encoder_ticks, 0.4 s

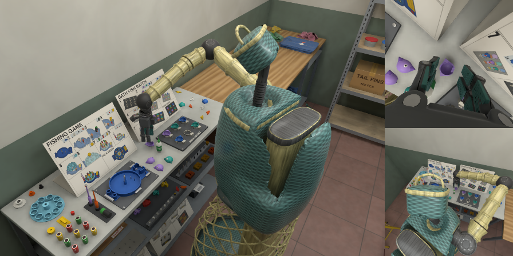R joints 105 7 69 104 -78 -69 -128, 595 193 72, -1 -1 -100, 63 -77 0, 53. Torso joints 622. Camera -512 903 1137, 57 -55 -61, -67 -74 3
3247,2132,2831,3233,1155,1268,595,53,622

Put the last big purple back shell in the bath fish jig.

3241,2130,2827,3230,1147,1278,594,53,623
